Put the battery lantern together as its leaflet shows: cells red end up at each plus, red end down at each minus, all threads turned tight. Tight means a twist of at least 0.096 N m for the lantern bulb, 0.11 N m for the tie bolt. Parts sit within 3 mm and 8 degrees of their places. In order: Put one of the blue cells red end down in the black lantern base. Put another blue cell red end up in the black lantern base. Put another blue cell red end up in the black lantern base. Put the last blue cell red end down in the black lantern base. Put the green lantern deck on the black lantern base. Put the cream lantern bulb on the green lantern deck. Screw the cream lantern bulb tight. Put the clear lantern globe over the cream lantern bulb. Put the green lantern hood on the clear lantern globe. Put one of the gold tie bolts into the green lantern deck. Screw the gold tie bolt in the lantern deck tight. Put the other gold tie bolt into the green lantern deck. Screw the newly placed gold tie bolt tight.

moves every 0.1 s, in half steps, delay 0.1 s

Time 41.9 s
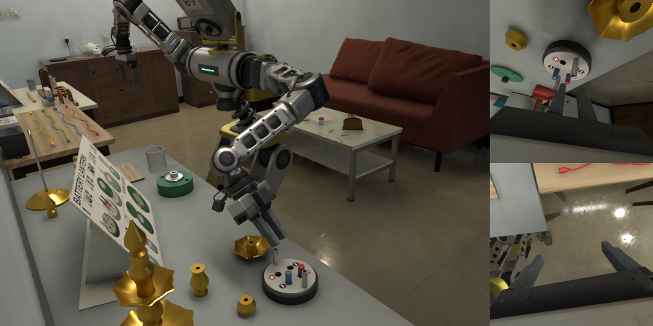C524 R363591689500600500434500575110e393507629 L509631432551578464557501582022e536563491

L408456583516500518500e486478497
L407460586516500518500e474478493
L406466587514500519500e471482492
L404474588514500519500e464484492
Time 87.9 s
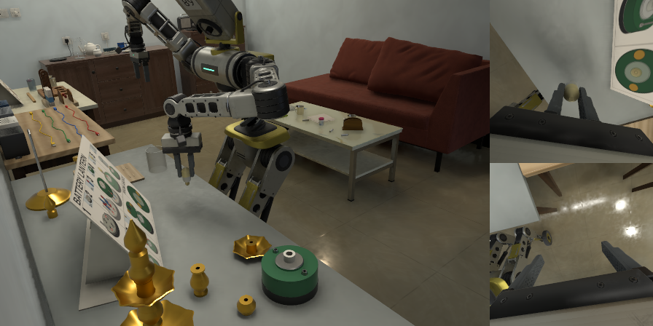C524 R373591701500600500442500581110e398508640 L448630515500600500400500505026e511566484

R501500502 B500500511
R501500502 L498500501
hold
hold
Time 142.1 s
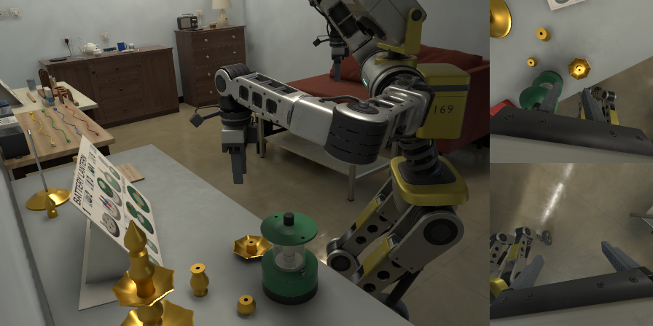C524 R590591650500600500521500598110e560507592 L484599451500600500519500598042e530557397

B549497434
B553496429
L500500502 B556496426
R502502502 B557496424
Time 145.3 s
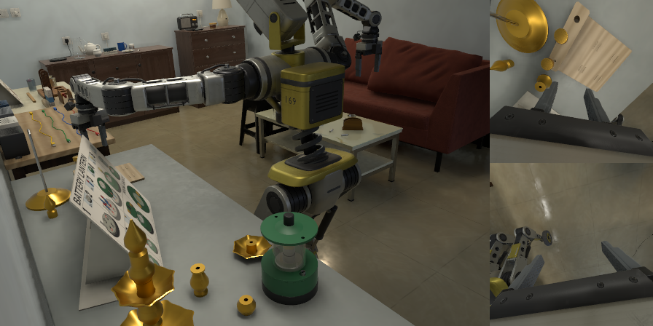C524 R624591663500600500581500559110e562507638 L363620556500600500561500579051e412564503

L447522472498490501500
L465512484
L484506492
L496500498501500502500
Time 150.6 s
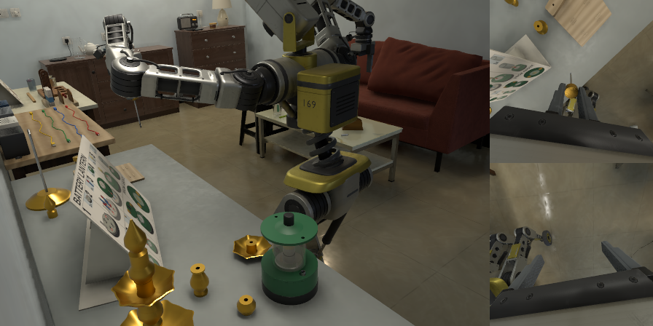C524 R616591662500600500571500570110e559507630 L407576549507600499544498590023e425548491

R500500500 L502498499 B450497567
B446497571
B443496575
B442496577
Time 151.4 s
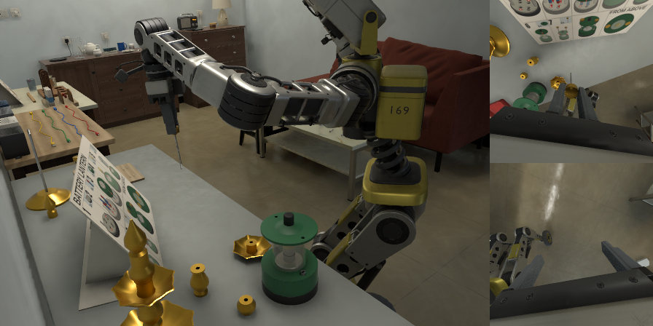C524 R595591654500600500533500594110e558507601 L457576460506600503500497600023e497548417

B447497570
B451497565
B456497559
B461498552
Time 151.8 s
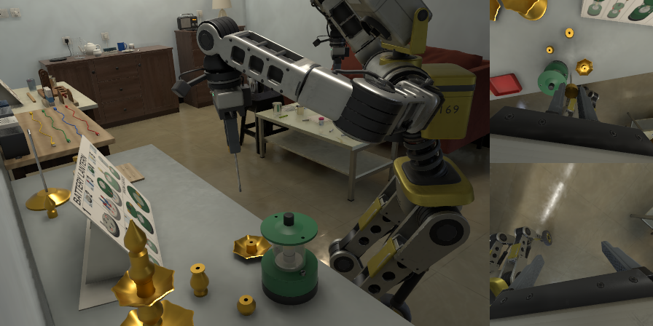C524 R587591647500600500512500599110e562507587 L494576428506600504479497598023e543548394

L498500502 B467498544
B474499535
R499502502 L497500503 B481500526
B487500517
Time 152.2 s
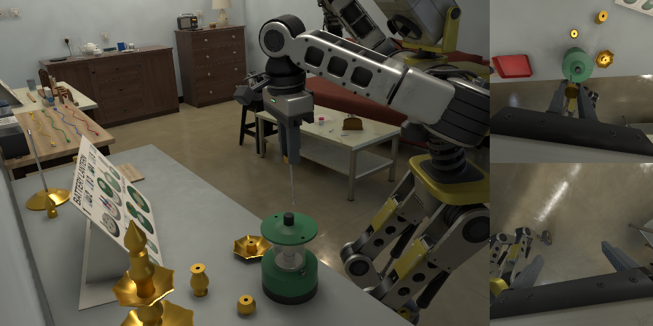C524 R583591642500600500500500600110e566507579 L518576414505600505467497594023e574548385

R502500501 L497500501
hold
hold
hold
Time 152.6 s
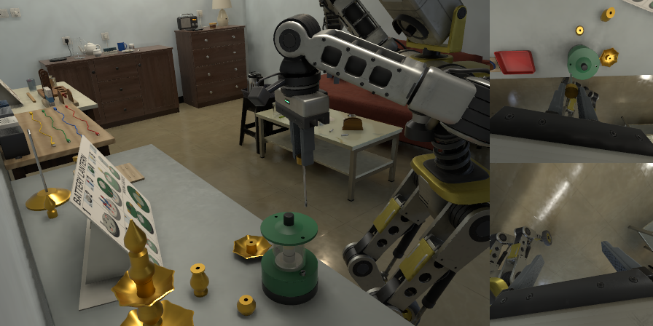C524 R582591642500600500498500600110e567507577 L521576412505600504465498594023e581548384

hold
hold
hold
L496496511498484499500
L490490524497466501500e492480510
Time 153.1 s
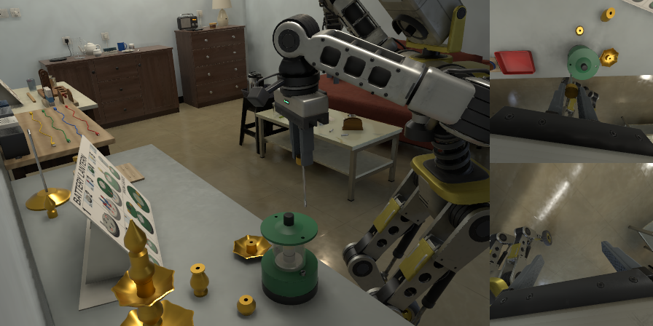C524 R582591642500600500498500600110e567507577 L521576412505600505465498594023e580548384

L485488539497448503500e487474515
L481490551495432503500e481476519
L480510554495424503500
L480532554495424503500
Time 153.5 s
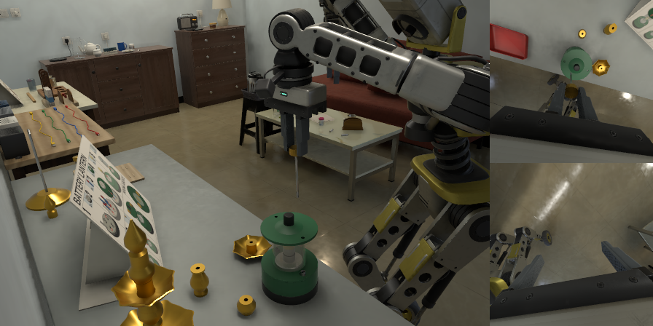C524 R583591642500600500498500600110e567507577 L518574420502600503433499574023e577543387

L482558547496432501500
L486572537497444501500
L491562522499466502500
L497542508
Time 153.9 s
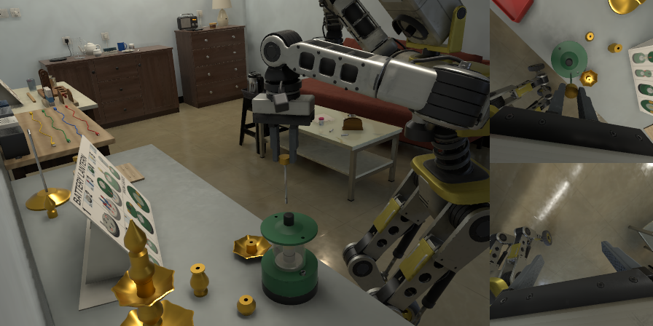C524 R583591642500600500498500600110e567507577 L514587431500600500404500528023e572545390

L500522500500496500500
hold
hold
hold
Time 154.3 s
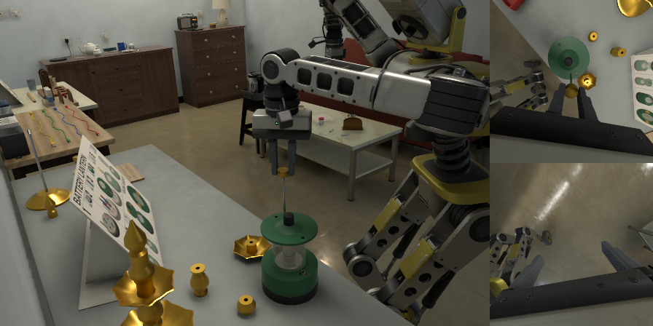C524 R583591642500600500498500600110e567507577 L514591431500600500403500525023e572546390

hold
L488500504
L477502507501500503500
L478504503
L487504500
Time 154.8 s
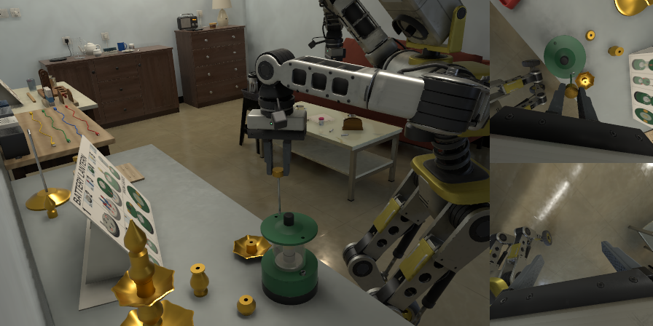C524 R582591642500600500498500600110e567507577 L510592432499600500403499525023e570546391

L496506501
L499508502
L500508500
L500506500
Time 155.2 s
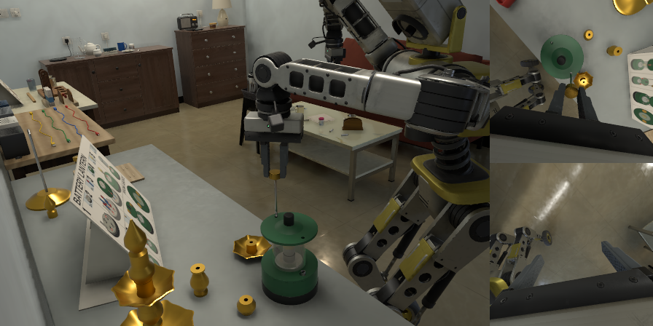C524 R583591642500600500498500600110e567507577 L510593432499600500403499525023e569546392

L500504500
hold
hold
hold
L500516500
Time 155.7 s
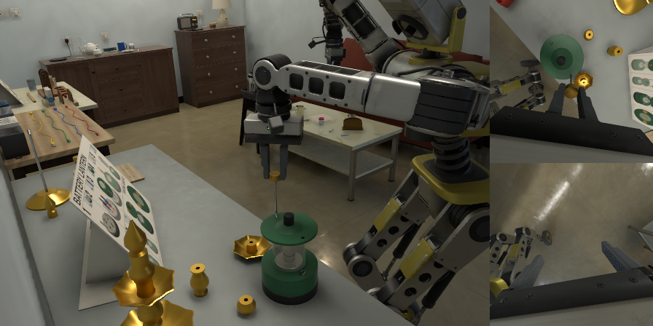C524 R583591642500600500498500600110e567507577 L510594432499600500403499525023e569547391

L500534500
L500546500e501510496
L498550499
L498552499502500501500
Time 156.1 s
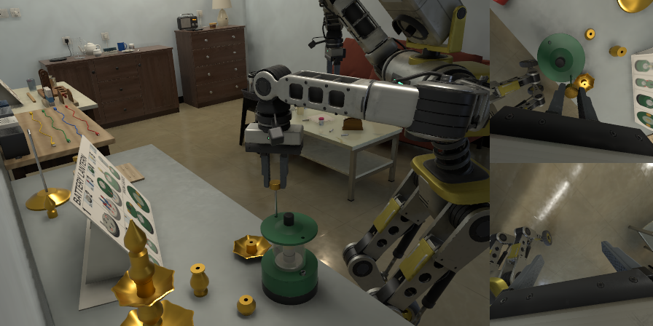C524 R583591642500600500498500600110e567507577 L510600432499600500403499525023e569549391

L500552500
L501542498
L500528500
L500514500
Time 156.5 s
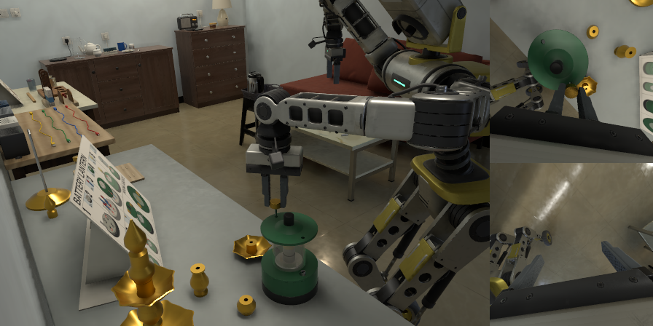C524 R583591642500600500498500600110e567507577 L509611432499600501403499525023e569553390

hold
L500500500
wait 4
L497498501
hold
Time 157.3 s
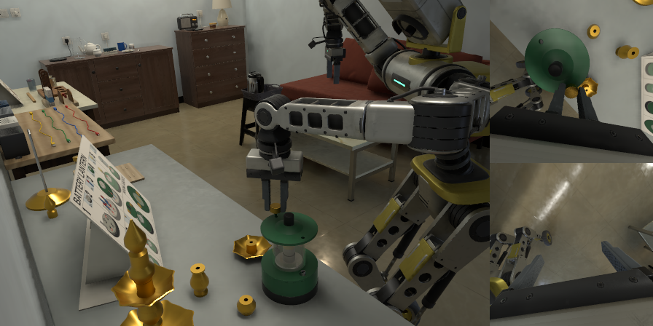C524 R583591642500600500498500600110e567507577 L509613432499600501403499525023e569553390

L500500500
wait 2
L500502500
L500508500
L500510500
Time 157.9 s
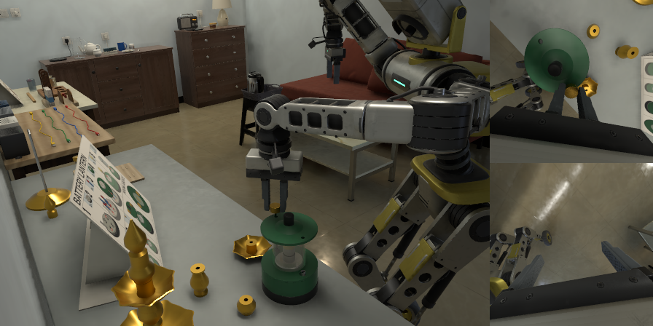C524 R583591642500600500498500600110e567507577 L509613432499600501403499525023e569553390

L501510498499500497500
L502510501
L502506501500500500500
hold
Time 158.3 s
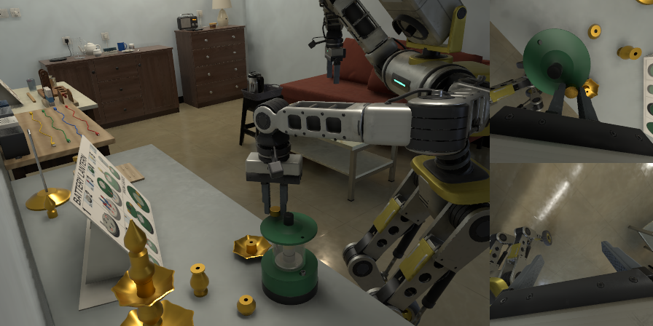C524 R583591642500600500498500600110e567507577 L509615432500600501403500525023e568554390

L500506500
hold
L500506500500508500500
L500504500500534500500
L500502500500566500500
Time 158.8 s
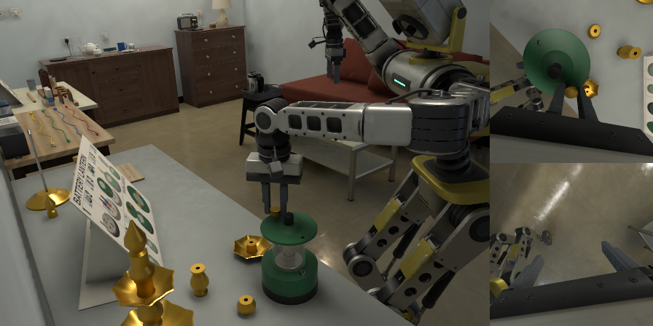C524 R583591642500600500498500600110e567507577 L509615432499600501404499527023e568554390

L499502502500594500500e500500500
L499502502499610502500
L499502502499616502500
L499502502500616500500
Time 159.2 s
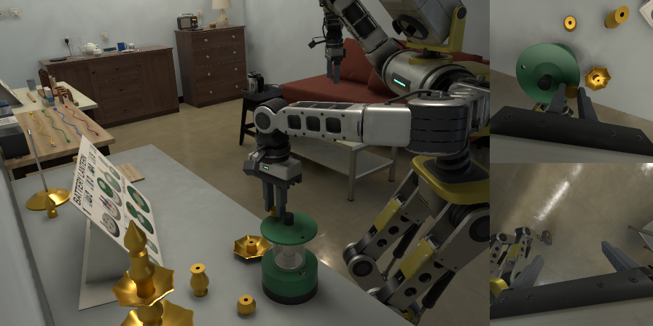C524 R583591642500600500498500600110e567507577 L509615432500600501441499580023e568555390

L499502502500616500500e500500500
L499502502499618502500
L501502503499618502500
L502502501500616500500
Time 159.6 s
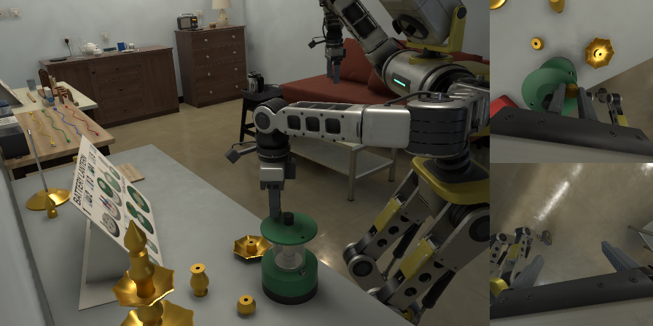C524 R583591642500600500498500600110e567507577 L509615432500600500526500597023e568555391

L500502500500616500500
L502502501499616502500e500500500
L502502501499618502500
L502502501500618500500
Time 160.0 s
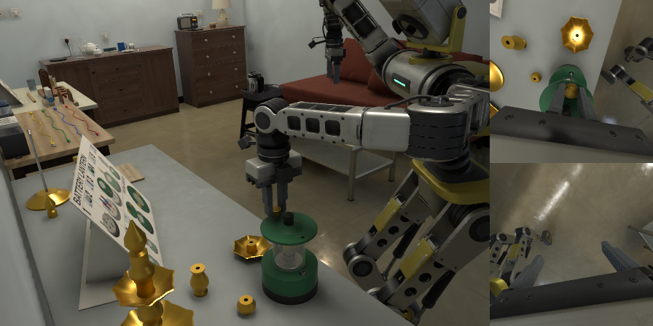C524 R583591642500600500498500600110e567507577 L509615433500600500591500541023e568556390

L501502498500616500500
L501502498499616502500e500500500
L501502498499618502500
L501502498499618502500
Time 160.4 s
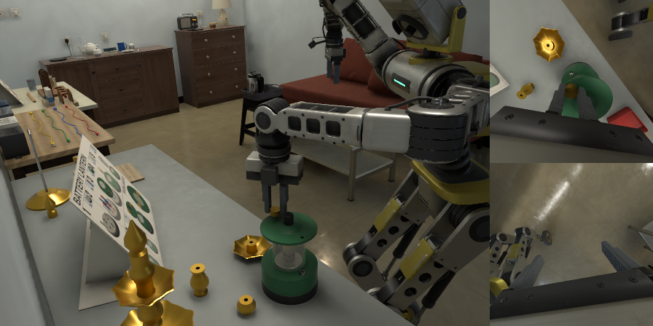C524 R583591642500600500498500600110e567507577 L510615433500600501589501454023e568557390

L501502498499616502500
L501502498500612500500
L501502498500598500500e500498500
L501502498500574500500
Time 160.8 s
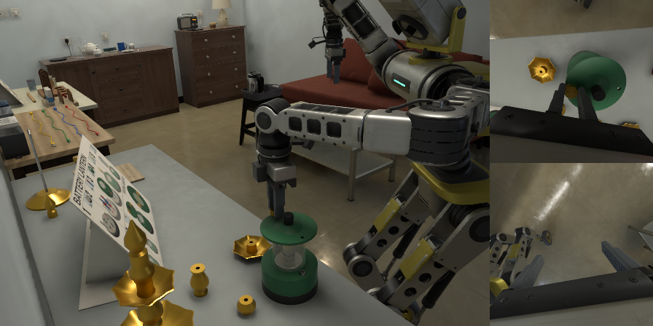C524 R583591642500600500498500600110e567507577 L510615433500600501521501402023e568558390

L500502500500540500500
hold
L500502500500502500500
hold
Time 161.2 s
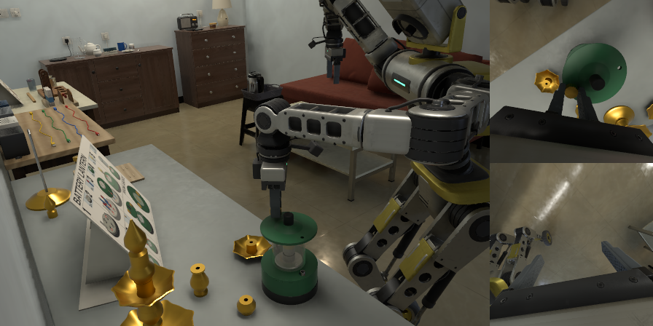C524 R583591642500600500498500600110e567507577 L510615432500600501486501401023e568558390

hold
L500502500500500500512
hold
hold
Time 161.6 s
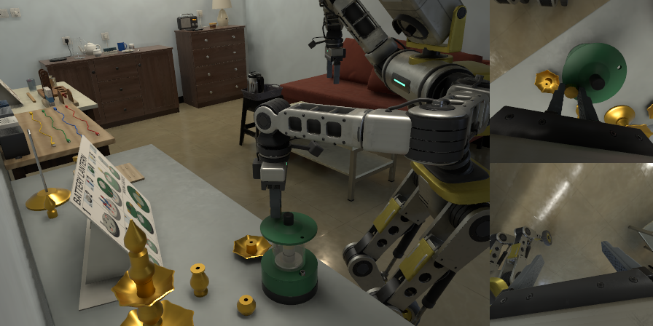C524 R583591642500600500498500600110e567507577 L510615432500600501485501401035e568558390

hold
L500500500500490500500
L500500500500454500500
L498500499500418500500
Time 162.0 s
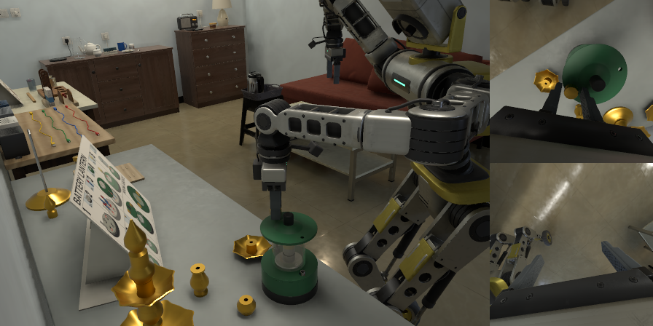C524 R583591642500600500498500600110e567507577 L510615432500600501500501400035e568558390

L498498499500398500500
L500498500500388500500e499490502
L500500500500384500500
L499500502502384501500
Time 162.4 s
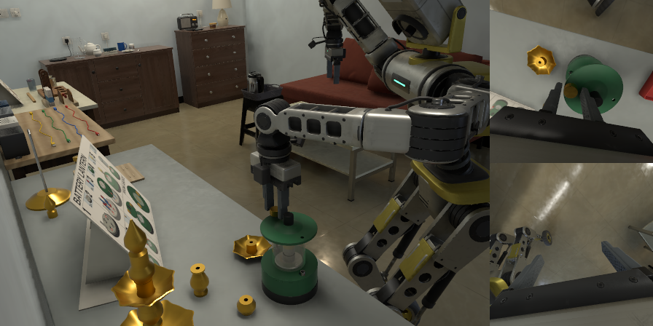C524 R583591642500600500498500600110e567507577 L510615432499600500566501425035e568557390

L500500500503384499500
L500500500501382498500
L500500500501382498500e497494503
L500500500500384500500
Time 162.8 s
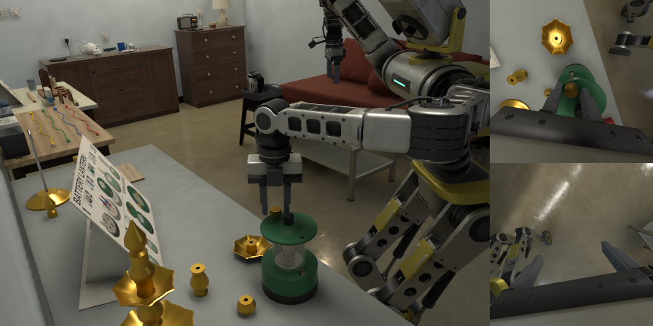C524 R583591642500600500498500600110e567507577 L509615432500600501600500505035e568557390

L500498500500384500500
L500500500500382500500
L500500500501382498500e503494499
L500500500501384498500
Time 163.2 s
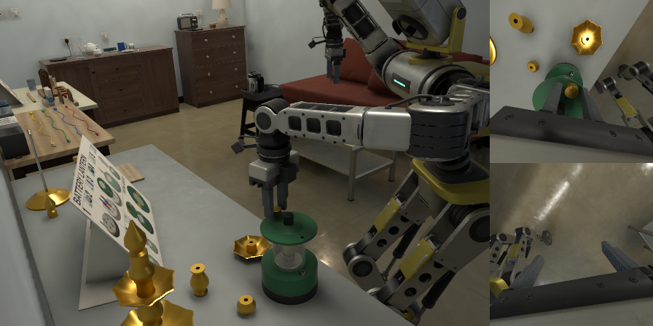C524 R583591642500600500498500600110e567507577 L510615432500600501558500581035e568556390

L500500500500384500500
L500502500500384500500
L500500500500382500500e499492502
L500500500501382498500
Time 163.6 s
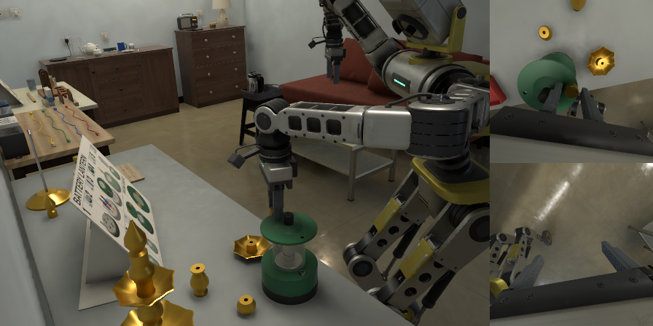C524 R583591642500600500498500600110e567507577 L510615432500600501474499596035e568556390

L500498500501384498500
L500500500500384500500
L500500500500384500500e499490502
L500500500501386498500
